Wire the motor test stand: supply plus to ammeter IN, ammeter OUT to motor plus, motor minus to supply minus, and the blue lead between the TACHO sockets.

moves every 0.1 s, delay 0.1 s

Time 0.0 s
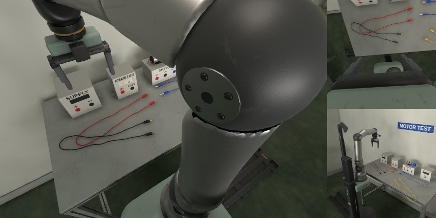C552 R450575337500600500585500552110e516518275

hold
R500503500
R500510500e500509500
R500518500e500518500
R500522500e500522500
R500522500e500521500
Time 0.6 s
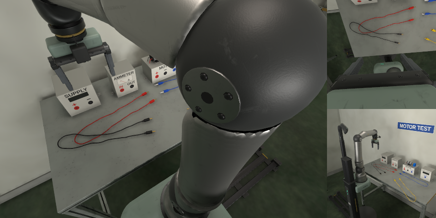C552 R450576337500600500585500552110e516518275

R500518500e500520500
R500511500e500516500
R500504500
hold
hold
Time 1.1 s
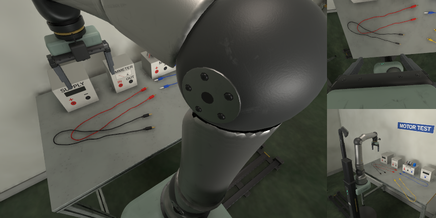C552 R450574337500600500585500552110e516518275

hold
hold
R504508507500501500488
R509517516501503501475
R515528528503511502500
R519536536506519502488
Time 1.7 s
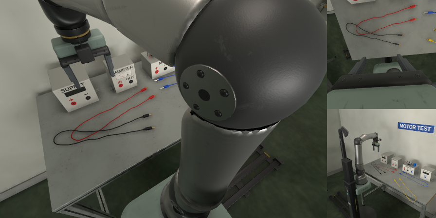C552 R453580342499600501587500549085e516518276

R521539540509526503500
R522539541511530503487
R523539541511532501500
R522540541511533500488
R523541539512533499500
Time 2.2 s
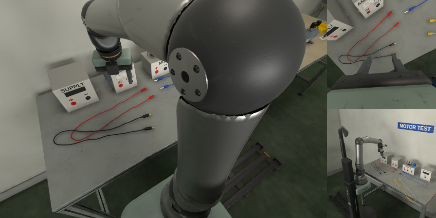C552 R465601364501598519600499498049e513519282

R524541538512533497487
R523542537512533496500
R523543537511533495493
R523542536509530494500
R522541534508526494500
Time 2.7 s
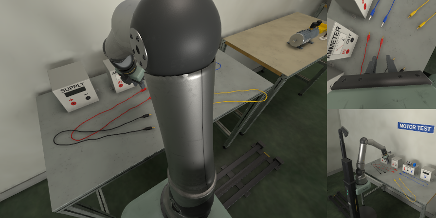C552 R478624384524592531580500440028e499525300

R518538527506518496500
R513532520503510497500
R507524512
R502516506
R501508502
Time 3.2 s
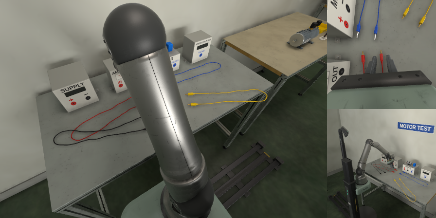C552 R485642395536588529564500423028e489533313

hold
R500501500
hold
hold
hold
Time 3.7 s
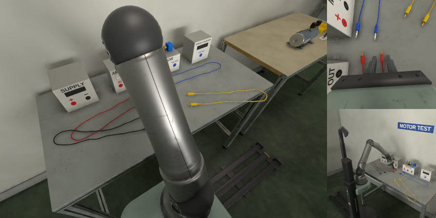C552 R485643395536588530564500423028e489533313

R500513500
R500525500
R500526500
R500519500
R500511500
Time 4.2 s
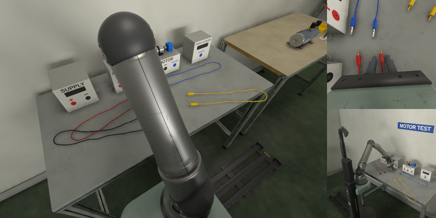C552 R485653396536588530564500423028e484537318

R500504500500500500472
hold
hold
hold
R500499500
R500490500
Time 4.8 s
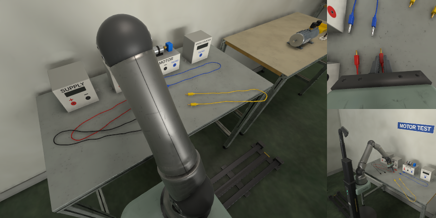C552 R485654395536588530564500423011e484538318

R497480499
R484473494500495500500
R469472488500488500500
R457478483500480500500
R448486481500473500500
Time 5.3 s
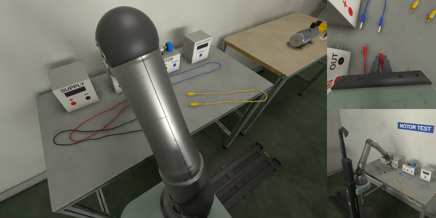C552 R473641391530588536576500435011e487531309

R444491480500469500500
R444491479500468500500
R445492479500468501500
R444494478500468501500
R444499478500468500500
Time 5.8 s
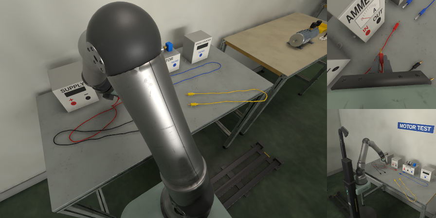C552 R443637379505588547599500490011e488528301

R443503477500467500500
R443505477500468500500
R444505476500469501500
R446505477499475501500
R450506481499483500500
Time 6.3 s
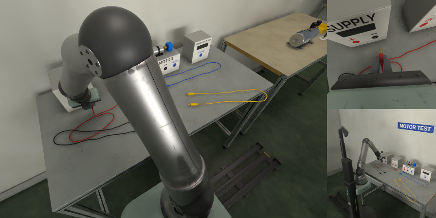C552 R412639367479588542589500545011e483531303

R459510491500491500500
R470512501e482515513
R482510507e488512512
R491507509e492508508
R496503506
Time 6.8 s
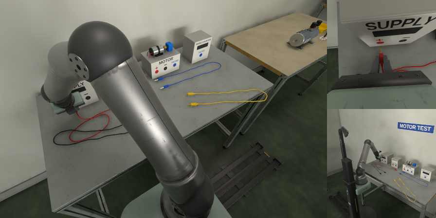C552 R397644366476588540585500552011e475537309

hold
hold
hold
R498500503
R496500506
R496501508
